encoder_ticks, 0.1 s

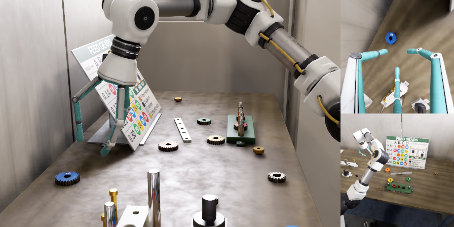R joints 12 127 2 87 -64 75 40, 582 -535 998, 26 -18 -95, -73 61 -31, 67, tips 0 -40 199, 35 20 199, -34 20 199. Torso joints 156. Base. Camera 1004 273 1324, -59 -76 -28, -79 61 -1
2186,3488,2076,3035,1320,2900,2502,67,0,-40,199,35,20,199,-34,20,199,156,0,0,2048

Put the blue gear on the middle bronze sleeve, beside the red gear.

1979,3531,2101,2791,1465,2954,2547,67,0,-40,199,35,20,199,-35,20,199,157,0,0,2048
